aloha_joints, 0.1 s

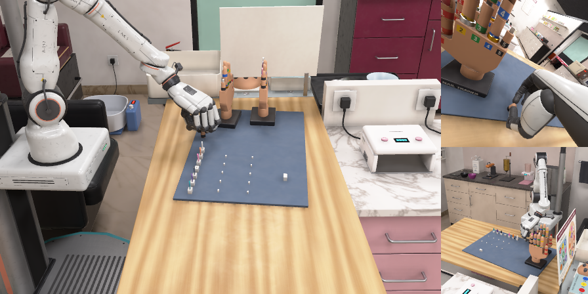R joints -32 5 135 -84 41 106, 526 151 26, 10 -4 -99, 92 -39 11, 1, tips 24 49 155, 26 80 157, 9 61 105, -14 57 94, -30 55 85. Torso joints 441. Base. Camera 714 -1308 823, -8 86 -50, 100 8 -2
[-0.555, 0.087, 2.356, -1.473, 0.717, 1.845, 0.00, 0.024, 0.049, 0.155, 0.026, 0.080, 0.157, 0.009, 0.061, 0.105, -0.014, 0.057, 0.094, -0.030, 0.055, 0.085, 0.441, 0.000, 0.000, 0.000]

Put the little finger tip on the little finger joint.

[-0.555, 0.087, 2.356, -1.474, 0.718, 1.845, 0.00, 0.025, 0.059, 0.150, 0.027, 0.071, 0.152, 0.009, 0.061, 0.100, -0.014, 0.057, 0.090, -0.029, 0.055, 0.081, 0.441, 0.000, 0.000, 0.000]
